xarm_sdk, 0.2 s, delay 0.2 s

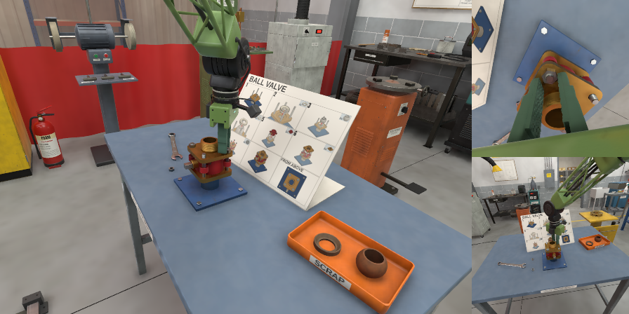R 967 131 127, -1 -1 -100, -97 -26 1, 21. Base. Camera 395 -186 466, 79 39 -48, 46 -89 5
arm.set_servo_cartesian([967.3, 131.1, 127.2, 179.6, -0.2, -75.1])
arm.set_gripper_position(175)
base.move(0.0, 0.0, 0.0)

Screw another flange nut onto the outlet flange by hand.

arm.set_servo_cartesian([968.8, 108.9, 126.7, 179.8, 0.0, -75.3])
base.move(0.2, 0.2, 0.0)
